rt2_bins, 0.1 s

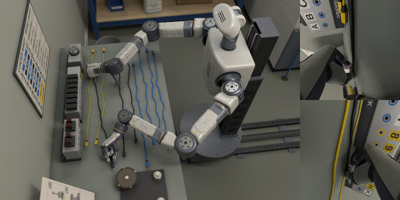R 771 -176 12, 31 -78 -54, 91 40 -5, 0, tips 14 38 125, 16 57 127, 6 44 66, -10 40 58, -21 40 53. L 675 414 10, -7 84 -54, -99 -14 -9, 0, tips 13 -37 125, 16 -56 127, 6 -44 67, -9 -40 59, -21 -39 54. Base. Camera 535 986 1322, -5 -57 -82, -99 12 -2

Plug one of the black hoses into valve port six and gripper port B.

0 128 128 130 128 128 128 255 128 128 128 128 128 128 128 128 128 128 128 128 128 128 128 128 128 129 128 128 128 255 128 128 128 128 128 128 128 128 127 128 128 128 128 127 127 128 128 128
